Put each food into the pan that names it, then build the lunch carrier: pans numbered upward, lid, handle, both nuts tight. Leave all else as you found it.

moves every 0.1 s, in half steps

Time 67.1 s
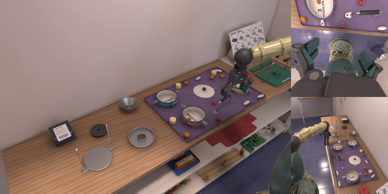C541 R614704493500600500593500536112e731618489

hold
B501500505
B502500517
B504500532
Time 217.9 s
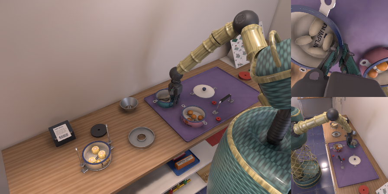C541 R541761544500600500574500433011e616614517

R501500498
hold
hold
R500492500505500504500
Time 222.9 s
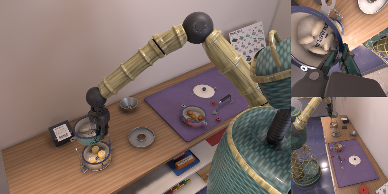C541 R441708430494600502590507457011e545591454

R500516500e494510506
R500534500
R500548500
R498550499
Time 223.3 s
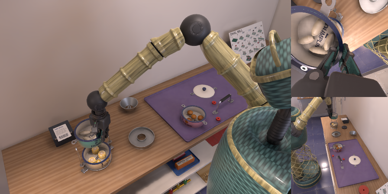C541 R441715431494600502590506457011e542594455

R501544498
R501530498e487516502
R502516501e494510504
R503506503e497504501
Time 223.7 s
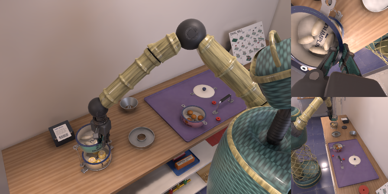C541 R441723431494600503590506457011e540598455

R499500502e498502499
R496500499e495504496
R497502497e496502494
R501502496e498498495
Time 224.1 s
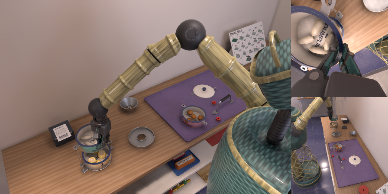C541 R440724431494600503590507457011e539599455

R506502496e499498497
R507502498e499498497
R504500501e498500499
R499500504e498502499
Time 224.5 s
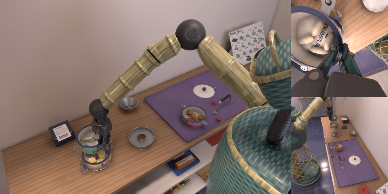C541 R441724430494600503590506457011e539599455

R494502504e496504499
R493502502e494504498
R499502497e495500496
R503500499e498498495
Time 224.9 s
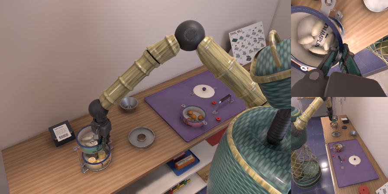C541 R440725431494600503590507457011e538599455

R503500499
hold
hold
hold
R501506498502500501500
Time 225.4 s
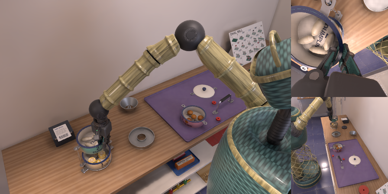C541 R441726431494600502590507457011e539599455

R501514498
R500516500
R499512502
R500506500
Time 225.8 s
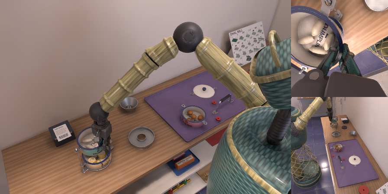C541 R440729431494600503590506457011e537601454

hold
hold
hold
R502518501
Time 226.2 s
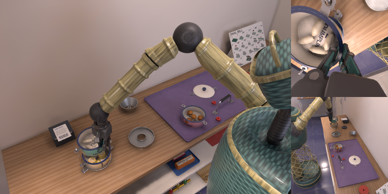C541 R440729430494600503590507457011e537601454

R500540500
R501558498e476534502
R501564498e475538504
R500552500e479530499
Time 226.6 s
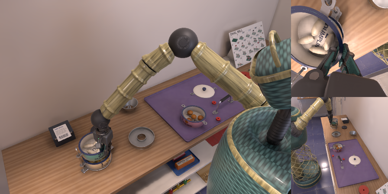C541 R440741430495600503590506457011e532608454

R500534500500500500513e485518495
R500516500
R501504498
hold
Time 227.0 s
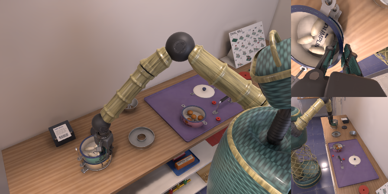C541 R440746430495600503590506457024e530610454

hold
hold
R500480500
R500456500
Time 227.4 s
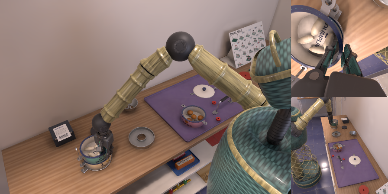C541 R440745430495600503590506457024e531609453

R502426501e530462506
R511408506500498500500e543452515
R542424530500488500500e559448536
R577454553498478499500e573454558
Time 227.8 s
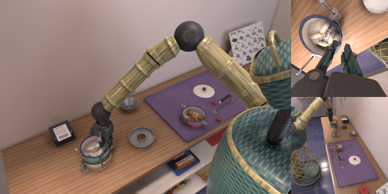C541 R444728433494600503592507460024e540599457

R597486566499474497500e578468572
R604508571499472497500e577482576
R604518571499472497500e575488575
R604518571499472497500e578492574
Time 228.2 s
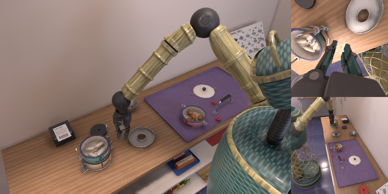C541 R466728448494600501598506480024e557593473

R606518571499470497500e581496571
R607518570501470496500e584500568
R606516571501472496500e589502567
R606516571501472498500e592506564
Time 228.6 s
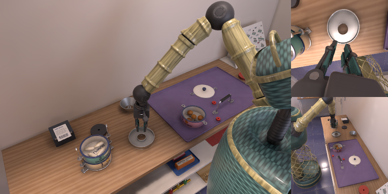C541 R490732463495600500600505502024e576593488

R605518569499472497500e594508559
R603518568499472496500e595512555
R602516570501472496500e598514552
R604516571501472498500e604516547
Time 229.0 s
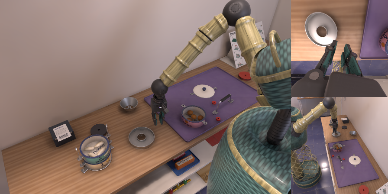C541 R513736479496600499597504524024e598595501

R605516569501472498500e608518542
R605516569501472496500e609522539
R604516571503472497500e611524533
R604516573503470499500e616526526
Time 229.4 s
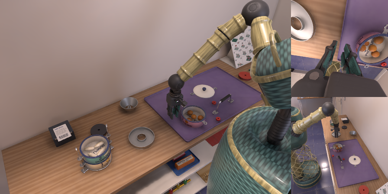C541 R536739494497600499590503544024e624600509

R604516571501470498500e617526518
R604516571501472496500e616532513
R604516571503472497500e618536508
R602516570503472497500e616536501
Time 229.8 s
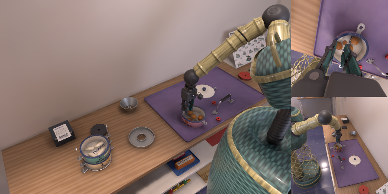C541 R559743509498600499578502563024e651608513

R596514566503474497500e606534495
R586512558501478496500e592532492
R562508545501484498500
R540506531503488499500
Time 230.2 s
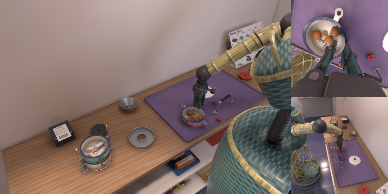C541 R577746521499600499566502575024e672615511

R518502515
R505500504
hold
hold
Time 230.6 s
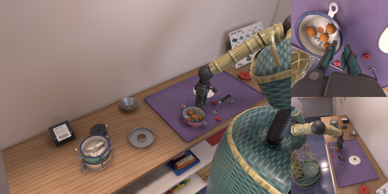C541 R580747523499600500564501577024e674616511

R500498500
R498498499
hold
hold
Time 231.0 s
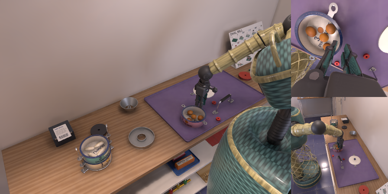C541 R580747523499600500564500577024e674616511

R498512499
R496530499
R496548501e474520520
R496556501e473524522
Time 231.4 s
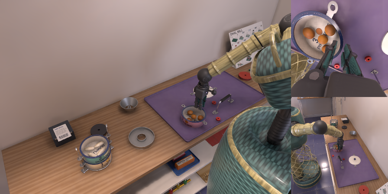C541 R579753523500600500564500577024e670618513

R498548499500500500500e474522519
R501534498e485516512
R501514498
R501502498
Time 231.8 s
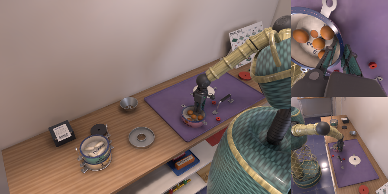C541 R579761523500600500564500577024e667621516

hold
R500500500500500500476
hold
hold
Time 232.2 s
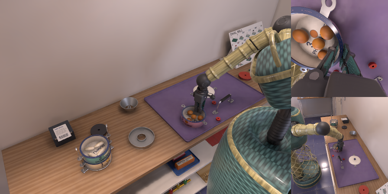C541 R579761524500600500564500577011e667621516

R499498497
hold
hold
hold
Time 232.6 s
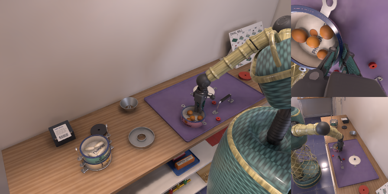C541 R579761523500600500564500577011e667621516

R498490499494500504500
R499480497488500509500
R499472497491500507500
R497464497
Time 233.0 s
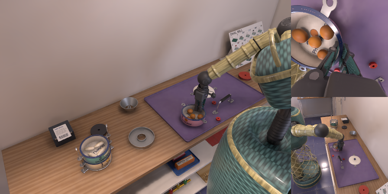C541 R579757523496600495563506577011e672623515

R486452491499504502500e515484486
R474442482500506500500e505478487
R456438468500512500500e478466490
R439442457497518501500e453456494
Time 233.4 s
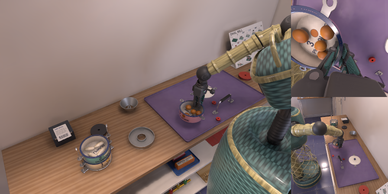C541 R575748521495600496566506575011e672617512

R424452450497520501500e431456497
R417460445500522500500e420456497
R416464443499522502500e417458494
R416464443497522501500e416460492
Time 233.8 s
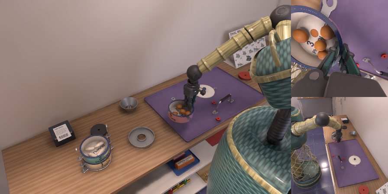C541 R557737508495600497579506561011e654606511

R414464442497522501500e413462488
R414464444499522502500e415462483
R416466445499522504500e416464479
R416466443499522504500e418466475
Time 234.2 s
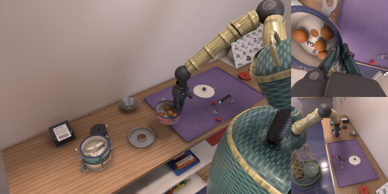C541 R538730496495600497588506547011e634596507

R416464445499522502500e418468473
R416464445499522502500e420470469
R416466443499524502500e423472464
R418466444499524502500e425474461
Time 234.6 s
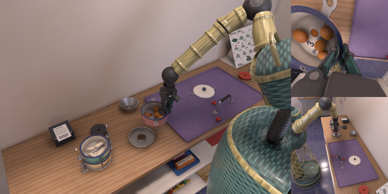C541 R520722484494600499595506531011e614589500

R418464444499522502500e427474459
R416464445499522504500e428476458
R417466445499522504500e431478456
R417466445499522502500e432482453
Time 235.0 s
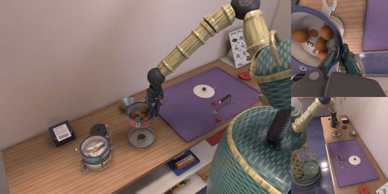C541 R502715472494600499599506514011e597583490

R417466445499522502500e433484451
R417466445499522502500e435486450
R417464445499522502500e438486448
R418466444501522503500e438490446
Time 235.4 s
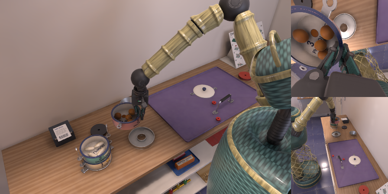C541 R483708460494600500600506497011e582580478

R416464443501522503500
R417466445499522502500
R417466445499522504500e443498444
R417466445501522504500e445502445
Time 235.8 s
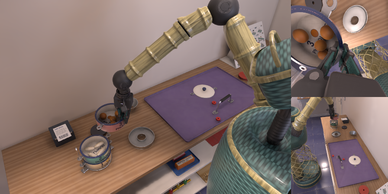C541 R465701447494600501598506479011e568579465

R418466444501522503500e444504442
R418472444501522503500e441508439
R421494447501522503500e438516442
R428520451499520502500
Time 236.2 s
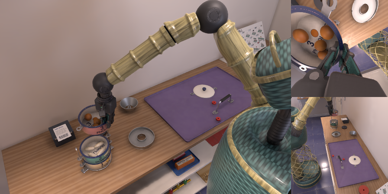C541 R447696435495600503593506463011e554582452

R454544469499512502500
R477554486501506503500
R495546496
R503530499e490512503
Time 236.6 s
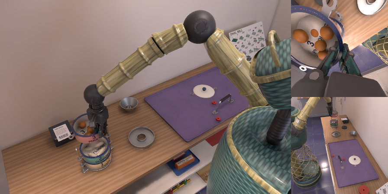C541 R440706431495600503590506457011e544588447

R502514501e499504508
R502502501499500502500e501500503
R502498501
hold
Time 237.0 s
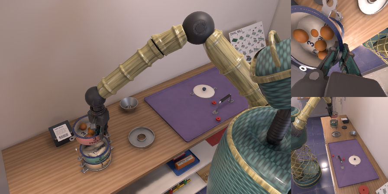C541 R440708431494600503590506457011e544589448

R500496500501500503500
hold
hold
R501516498500498500500
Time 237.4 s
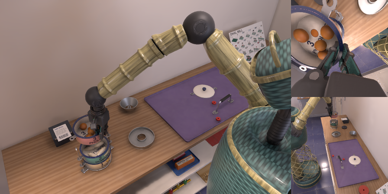C541 R440708431494600503590507457011e544588448

R503534499
R503548499499498497500
R501550498499498497500e478530509
R500544500500498500500
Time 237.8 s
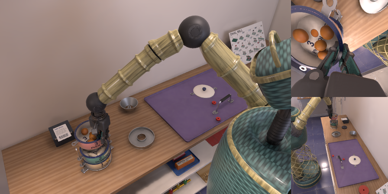C541 R440718431496600502591504458011e540594449

R502534501
R502518501
R502504501
R497500501
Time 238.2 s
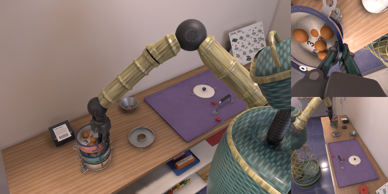C541 R441723431496600502591504459011e538596449

R496500501
R497502497
R502502494
R506502494
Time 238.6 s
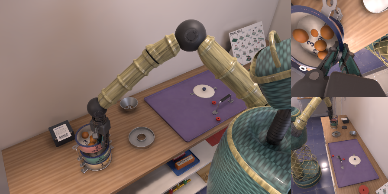C541 R440723430495600502591505459011e538596448

R509504499
R505504504
R500504506
R494504504
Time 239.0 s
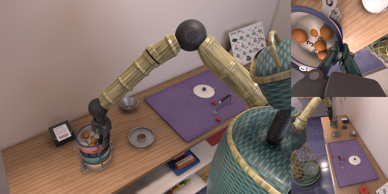C541 R441724431496600502591504459011e538596449

R493502502
R497502497
R501502496
hold
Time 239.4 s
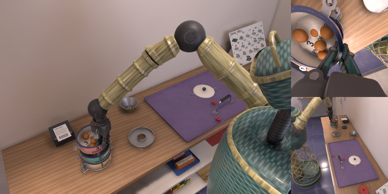C541 R441725431496600502591504459011e537597449

hold
R500496500
hold
hold
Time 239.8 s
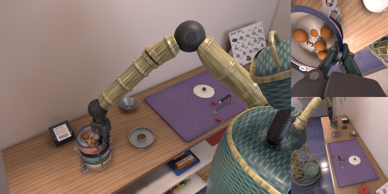C541 R441725431496600502591504459011e537597448

R500506500
R500512500500500500500
R500516500
R500514500500500500500
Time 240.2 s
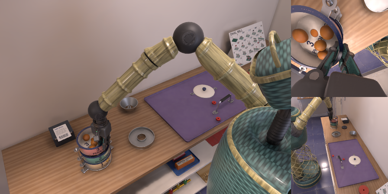C541 R441729431497600501591503459011e536598449

Re497506508
hold
hold
hold
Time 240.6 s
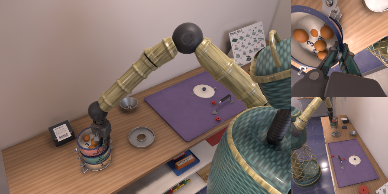C541 R441729431497600501591503459011e536599450

R501506498
R500512500
R500512500
R500512500500500500513
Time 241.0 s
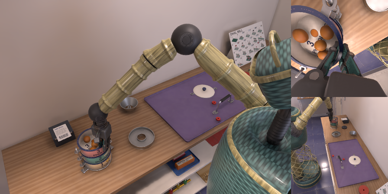C541 R440732431497600501591503459011e535601450

hold
hold
R501500498499500502500
R501500498
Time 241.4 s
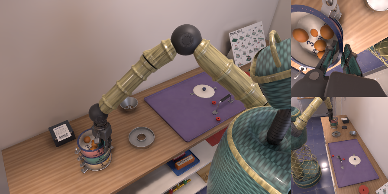C541 R440732431497600501591503459024e535601450

hold
hold
hold
R500480500
R500456500
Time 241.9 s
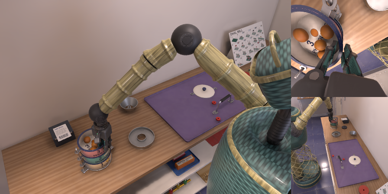C541 R440731431497600501591503459024e535600450

R503426503e528466504
R509406510e543456511
R533408533500496500500e559450525
R558430557501494498500e572450542
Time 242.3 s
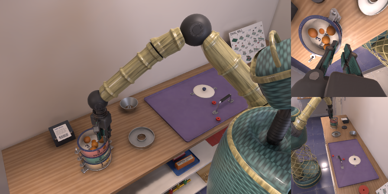C541 R444713434496600501591504460024e545590452

R579470577499492497500e573464558
R589506584499492497518e570478565
R592524588501490498500e568488566
R590526587501490498500e569492563
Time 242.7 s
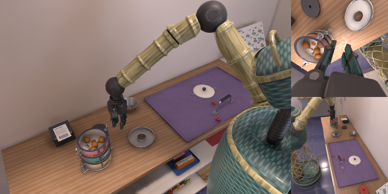C541 R462711451497600501594503466038e561584465

R591526585501490498500e569496563
R591526585501492498500e570498561
R593526586499492497500e571500557
R591526585499490497500e574504556
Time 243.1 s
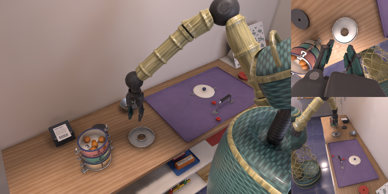C541 R480716468497600500596503472042e576584479

R591526585501490498500e574506554
R591526585501492498500e575508552
R589526584501492498500e576512550
R589526584501490498500e578514549
